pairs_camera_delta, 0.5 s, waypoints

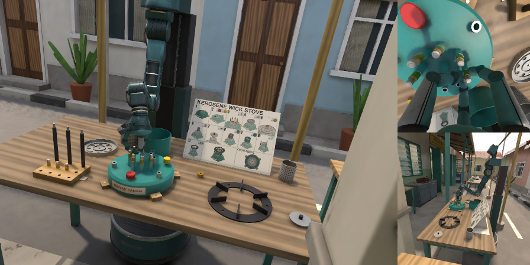R -251 75 1069, -21 88 44, -43 -48 76, 3, tips 0 -6 147, 15 9 152, -5 3 148. Base. Camera 595, 12 -92 -36

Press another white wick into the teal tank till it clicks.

position x=-4 y=+0 z=-1 rotation rx=+0.6 ry=+0.1 rz=-0.1 grip=+2 thumb thumb_x=+0 thumb_y=-1 thumb_z=+0 index index_x=+1 index_y=+0 index_z=+1 middle middle_x=-1 middle_y=+0 middle_z=+0 | base forward=+0 left=+0 turn_left=+0.0
